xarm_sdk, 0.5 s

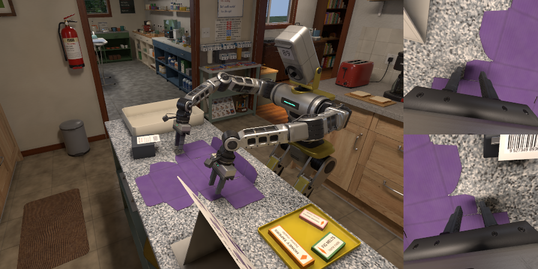R 649 -177 902, 24 9 -97, 0 -100 -9, 40. L 650 184 902, 24 -9 -97, 0 -100 10, 40. Base. Camera 1037 826 1529, -41 -78 -47, -89 46 -1
right.set_servo_cartesian([649.2, -177.0, 902.1, -174.4, -13.9, -1.4])
right.set_gripper_position(312)
left.set_servo_cartesian([649.9, 184.2, 902.3, 174.3, -14.0, 1.4])
left.set_gripper_position(312)
base.move(0.0, 0.0, 0.0)

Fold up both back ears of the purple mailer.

right.set_servo_cartesian([643.6, -173.8, 857.3, -174.4, -13.9, -1.9])
left.set_servo_cartesian([648.0, 178.4, 857.5, 174.3, -13.9, 0.6])
base.move(0.1, 0.0, 0.0)
